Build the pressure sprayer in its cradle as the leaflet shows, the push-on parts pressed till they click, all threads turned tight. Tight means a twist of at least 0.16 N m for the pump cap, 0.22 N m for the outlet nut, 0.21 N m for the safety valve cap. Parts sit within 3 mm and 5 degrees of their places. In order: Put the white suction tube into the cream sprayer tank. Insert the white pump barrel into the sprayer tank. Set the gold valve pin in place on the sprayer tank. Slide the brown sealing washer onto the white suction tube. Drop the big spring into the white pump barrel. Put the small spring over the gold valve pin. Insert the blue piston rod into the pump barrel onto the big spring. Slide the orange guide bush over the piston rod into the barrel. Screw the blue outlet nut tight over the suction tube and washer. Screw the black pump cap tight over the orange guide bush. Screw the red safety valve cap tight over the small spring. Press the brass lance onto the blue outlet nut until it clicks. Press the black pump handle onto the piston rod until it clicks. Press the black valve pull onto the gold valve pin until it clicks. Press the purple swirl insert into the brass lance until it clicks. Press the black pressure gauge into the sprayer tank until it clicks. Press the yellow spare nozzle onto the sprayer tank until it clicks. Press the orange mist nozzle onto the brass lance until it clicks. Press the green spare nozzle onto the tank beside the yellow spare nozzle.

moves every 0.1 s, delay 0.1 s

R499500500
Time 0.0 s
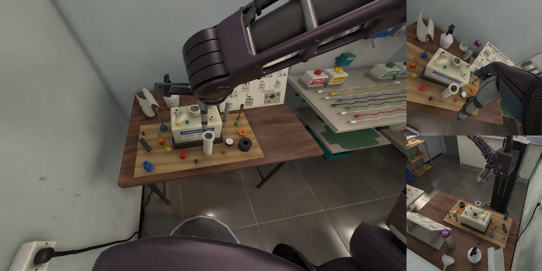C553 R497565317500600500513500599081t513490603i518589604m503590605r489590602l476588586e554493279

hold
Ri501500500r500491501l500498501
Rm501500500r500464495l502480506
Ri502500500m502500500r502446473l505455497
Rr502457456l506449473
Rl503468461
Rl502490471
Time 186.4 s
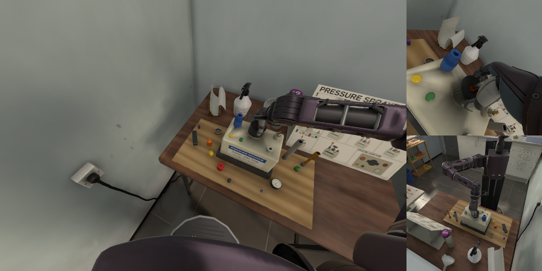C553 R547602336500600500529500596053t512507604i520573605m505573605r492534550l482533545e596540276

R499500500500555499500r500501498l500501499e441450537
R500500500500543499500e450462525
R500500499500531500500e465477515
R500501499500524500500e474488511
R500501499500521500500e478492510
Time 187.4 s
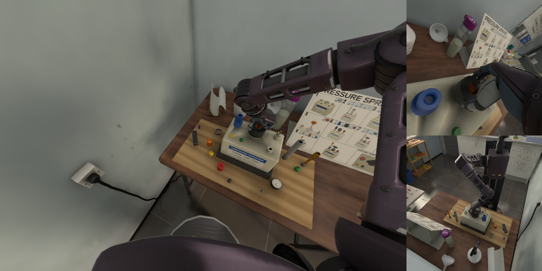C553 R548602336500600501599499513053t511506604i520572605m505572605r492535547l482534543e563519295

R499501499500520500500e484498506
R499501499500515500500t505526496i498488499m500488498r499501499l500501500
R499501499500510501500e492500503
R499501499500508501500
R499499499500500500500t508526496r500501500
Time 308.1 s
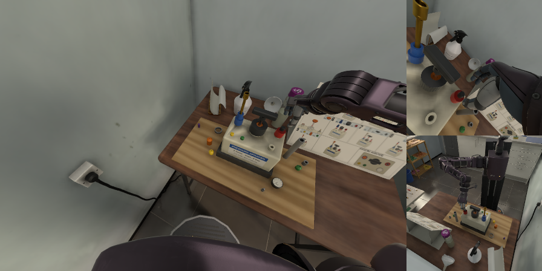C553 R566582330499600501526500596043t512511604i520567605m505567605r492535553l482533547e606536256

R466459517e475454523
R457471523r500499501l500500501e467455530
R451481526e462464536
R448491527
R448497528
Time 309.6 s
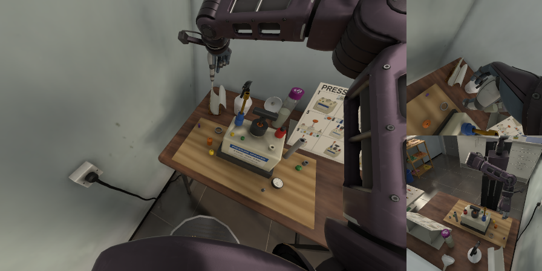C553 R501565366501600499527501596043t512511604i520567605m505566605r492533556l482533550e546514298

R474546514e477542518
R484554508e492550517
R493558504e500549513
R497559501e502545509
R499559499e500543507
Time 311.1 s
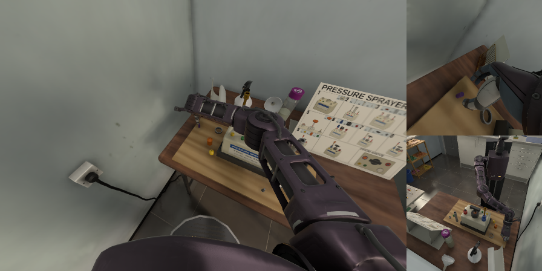C553 R489629372500600500526500596043t512511604i520567605m505566605r492533556l482533550e533570305

hold
hold
R500499499
hold
hold
R500499499
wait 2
R498510497500499500500t500505500i500495500m500495500
R496520496
R496526496i500495500m500495500e493521492
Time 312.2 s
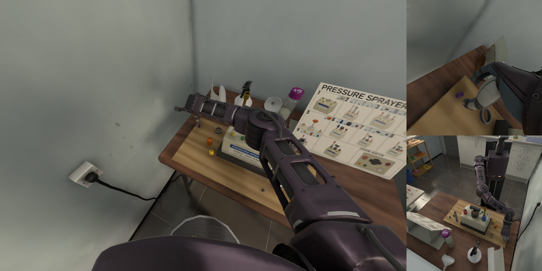C553 R489631372500600500526500597038t512513604i520564605m505564605r492533556l482533550e532572304

R498523498t500504500i500496500m500496500
R500515499i500497500
Rt500503500
Rt500503500i499498500m500498500
R499499499t502516496i499492498m500492497r500501498l500500498
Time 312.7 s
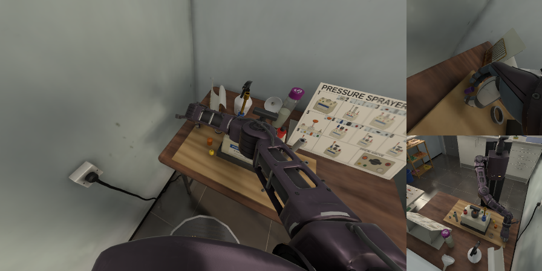C553 R489639371500600500525500597028t512518604i520559605m505559605r492533556l482533550e530577302

Rt501506499i500497499m500497499r500501500l500500499
R499499499t500500501i500498501m500497501l500500501
R499499499501500501500t499497502i501499501m500499502r500500501l500500501
Rt499500502i500498501m500497501
Rt500503500i500495500m500495500
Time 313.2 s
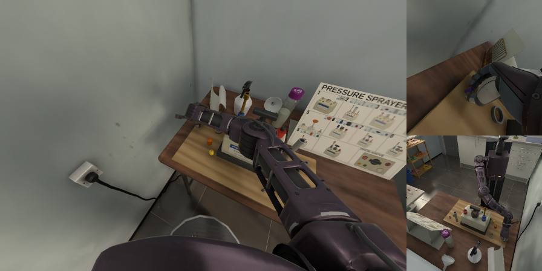C553 R489639371500600500525500597017t513524604i520554605m505554605r492534555l482533550e531577302

Rt500504500i500495500m500495500
Rt500505500i500495500m500495500
Ri500495500m500495500
Ri500495500m500495500
Rt500499500i500494500m500500499
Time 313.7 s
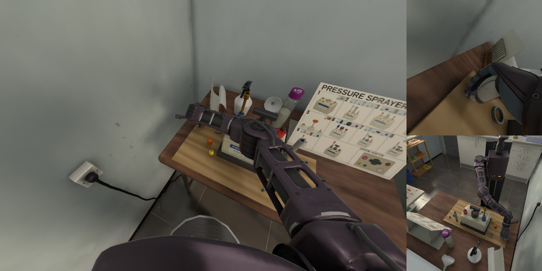C553 R489639371499600500525500597007t513528605i520548606m505548606r492534556l482533550e531577302

R499500499t500505498i499498499m500498498
Rt501511497i499498498m499496498r500500498l500500498
Rt501509498i499500499m500497499l501500498
Rt501507498r500500497
Rt500505499i499497499l501500498
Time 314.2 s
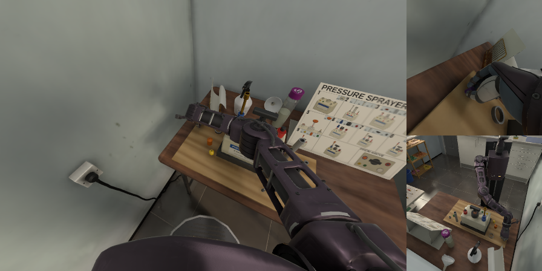C553 R488639371499600501525500597005t513530605i520547606m505547605r492534554l482533548e531577302

R500494499r499500498
R500484499
R500469499t500506498r500501498l500501499
R499456499
R499446499e512470509
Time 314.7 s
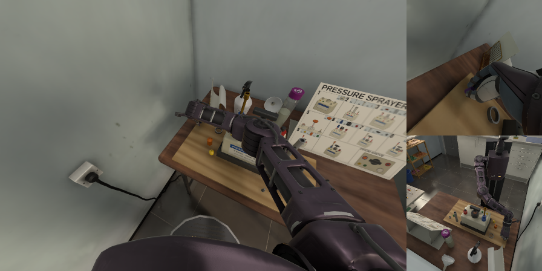C553 R489631371499600501525500597005t513529605i520547606m506547605r492535551l482533546e534572304

R500442499e512459509
R505442496t500507498m499496499l500500499e516451508
R513444491t500508498i499496499r499500499e523446505
R522448486m499496498r499500498l500501499
R529452482l500501499
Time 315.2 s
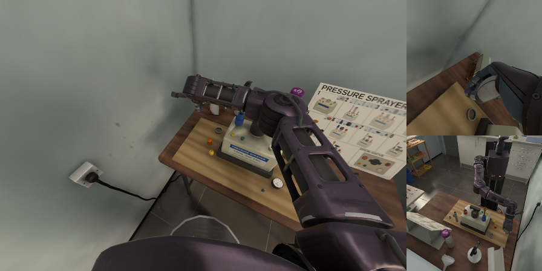C553 R492605369499600501525499597005t513529605i520547606m505547606r492535550l482534545e544551307

R534455479m500496498r500501499e535436488
R535457478r500501499e531423481
R537456478e529427475
R535458477e532454474
R536458479e532461472
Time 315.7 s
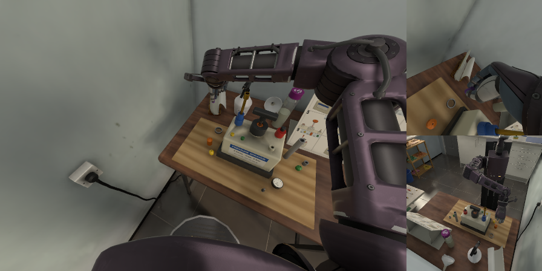C553 R508583360499600501526499597005t513529605i520547606m505547605r491536548l482535544e560523298

R536458478e531465469
R536457478e531470468
R535458478e531477467
R531468481e525480469
R524487484e518488477
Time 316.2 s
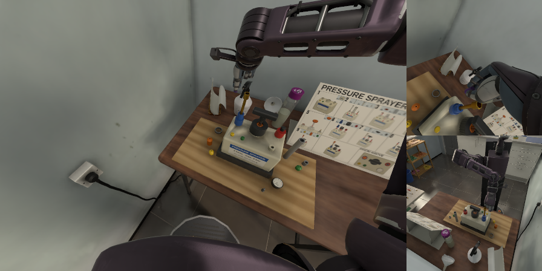C553 R524566351499600501526499597005t513529605i520547606m505547605r491536548l482535544e572511286

R515501490t499506498m500497499e512495487
R507504495t499505498i500497498r500500501
R501502499
Rr500499501l500499501
hold
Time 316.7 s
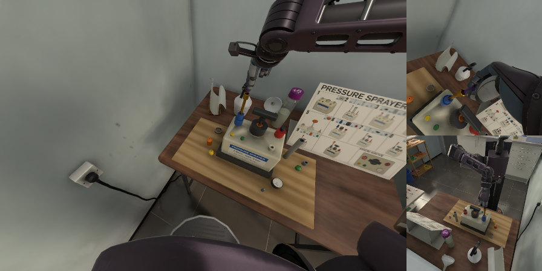C553 R531563346500600501525500597005t512529604i520546605m505547606r491536549l482535544e577508280

hold
hold
R498501499
R498502500500499499500
R497504500
R498505500
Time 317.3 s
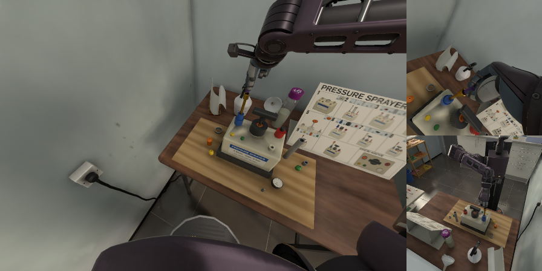C553 R531564346500600500525500597005t512529604i520546605m505547606r491535550l482534545e577509280

R498506499
R499506499
R499506499
R499506500
R499507499
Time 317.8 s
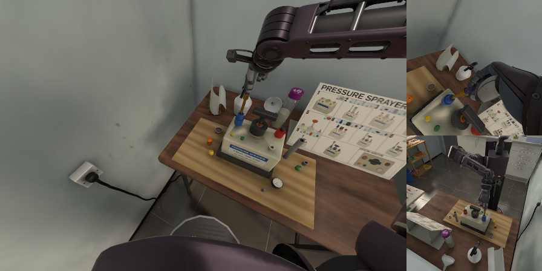C553 R531567346500600500525499597005t512529604i520546605m505547606r491535550l482534545e577510281

R498497499t500506498m500496498
hold
hold
R499499499t501507499
hold
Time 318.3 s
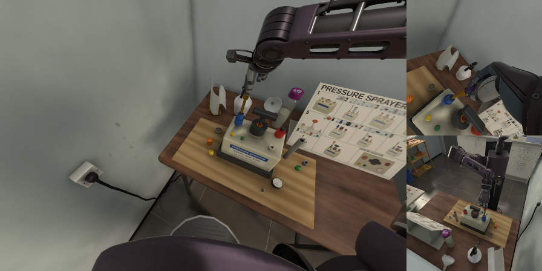C553 R531566346500600501525499597005t512529604i520546605m505547605r491535550l482534545e577510281

hold
R499500499
R499502499499501500500
R498504500
R498505500499501499500t500507497r500501499l501501499
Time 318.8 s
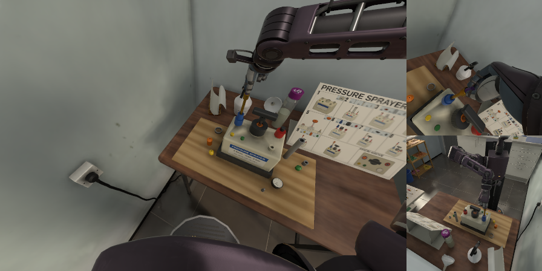C553 R531567346500600500525500597005t513529605i520546605m505547605r491535550l482534545e577510281

R499505499
R499505499i499497499
R499503499
Rt500508498
hold
Rr500500499
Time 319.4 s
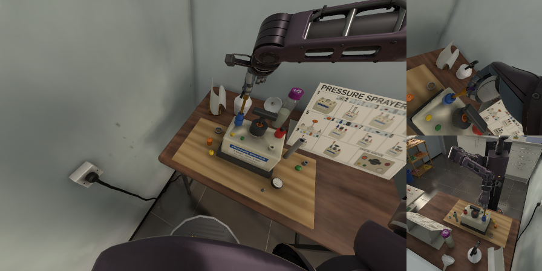C553 R531569346501600499526500597005t513529604i520547605m505547605r492536548l482535544e577511282

hold
Rt500506498m500497499
Rt500502500i500499500m500499500r500500501
Rt500499500i500501500m500501500
Rt500497500i500503500m500503500
R499500499t500496500i500504500m500504500
R499492500
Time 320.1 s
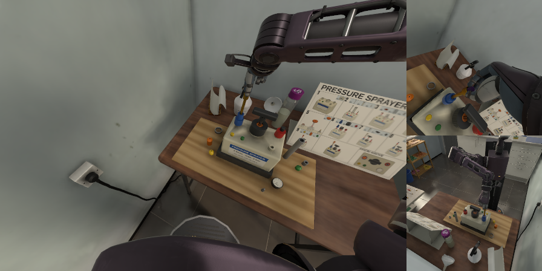C553 R531569346501600499526500597010t513526605i520549605m505548604r492536549l482535544e577511282

R499485502t500499500i500502500m500504501
R499485502i500502500m500503501r500499501l500500501
R499493500m500502500r500500502l500500502
Rr500500503l500500503
Ri500501500
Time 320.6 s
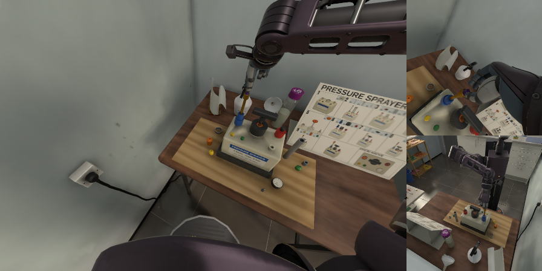C553 R531565347501600499526501597015t513525605i520552605m505552605r492535551l482535546e576509281

Rl501498503
Rt500506500i500496500m500495500r500498504l500498503
R499498499501500501500
Rt500506500i500495500m500495500r500499502
Rt500505500i500495500m500495500
R499501500t500505500i500495500m500495500
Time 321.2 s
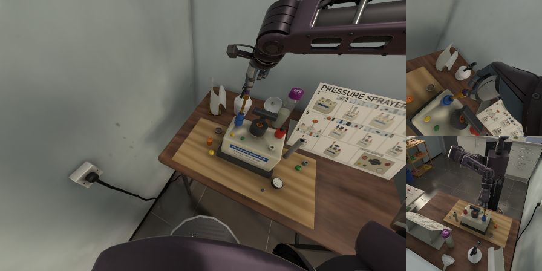C553 R531564347500600500526500597004t513531605i520548605m505547605r492534555l482533550e577509281

R498505500t500505500i499495500m500495500
R498508499t500503499i499498500m500499500
R499510499t500509497i499496498m500496498r500500499l501500499
R499508499t501513495i499494497m499494497r500500497l501500498
Rt501509497i499496499m500496499
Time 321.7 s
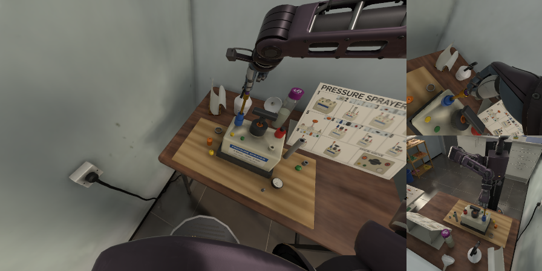C553 R531566347500600500526500597000t513535605i520543605m505543605r492534555l482533550e577510281

Rl500500498
Rr500501498
Rl500501499
Rm499498499
R499502500500500500500t500499500i501505501m500506502r500500501
R499495499500499500500t499482501i503519501m501521502l500500501
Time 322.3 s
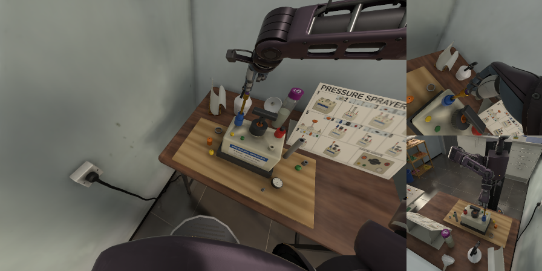C553 R531567347500600501526499597000t513536604i520543605m505541604r492535551l482533547e577511282

R502484496501494499500t500470500i502528500m501527501r500500503l500500502e505492490
R505475491502489498500t500472500i500524499m500527500r500500502l500500502
R511481480502484497500t500483499i498515499
R517494471502481497500i498506499r500500501l500500501
R521509467502480497500
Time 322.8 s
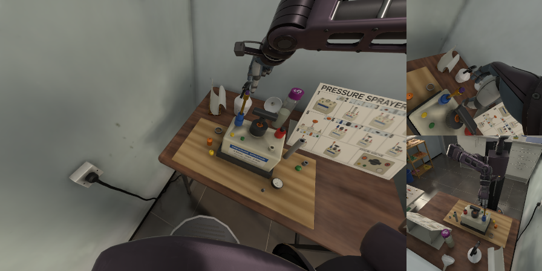C553 R533560344502600502514497599052t513508605i521572606m506572605r492534554l482533549e582508276

R521518468502480497500
R519524469502480496500r500499501
R518526470501480496500
R518526471501480496500
R519526471501480496500l500499501
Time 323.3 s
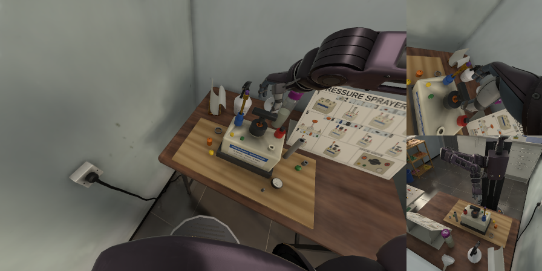C553 R544570327506599508477494597056t512505604i520574605m505574605r492533556l482533549e601522258

R518526471502480496500
R518526471502480497500
R519527471502480497500
R519527471502480496500
R518527471502480496500
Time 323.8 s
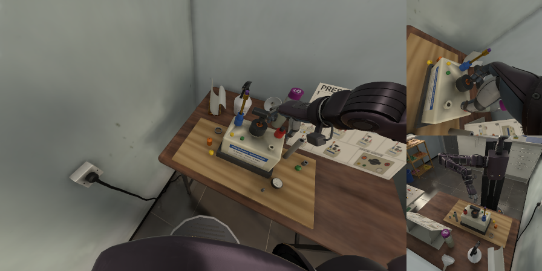C553 R553582314508599514446493584056t512505604i520574605m505574605r492533556l482532550e610540239

R518527472501480496500
R518528473501480496500
R518530474502480496500
R515533477502479496500
R513536481502479496500e498511478
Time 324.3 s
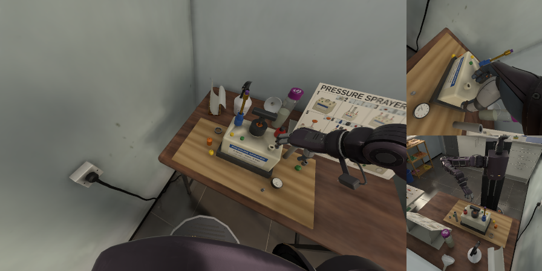C553 R562595302509598519423494564056t512505604i520574605m505574605r492533556l482532550e611552224

R510538485502480495500e498502489
R508540488502480495500e500498497
R506542491502480496500e502495507
R504544494501482496500e502495515
R502543496501489497500e502497518
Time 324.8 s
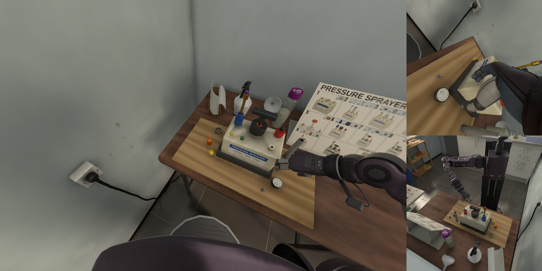C553 R567615294507596526405498532056t512505604i520574605m505574605r492533556l482532550e611554221

R501539498
R500526499
hold
R499501500500500500500
hold
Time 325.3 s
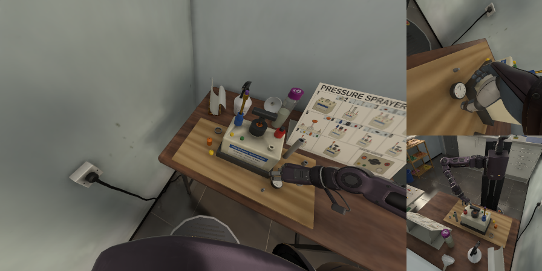C553 R568628294507596527403500525056t512505604i520574605m505574605r492533556l482532550e611553226

hold
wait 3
R498500501
hold
hold
hold
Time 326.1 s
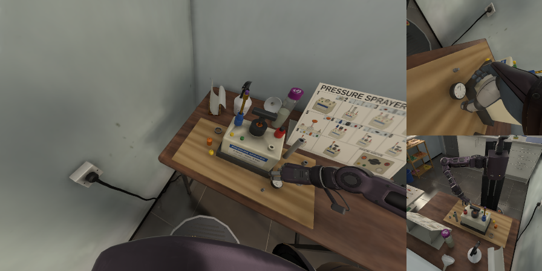C553 R568628294507596527403500525056t512505604i520574605m505574605r492533556l482532550e611553226

R499510499
R499521498
R499527499
R499525500
R499516500
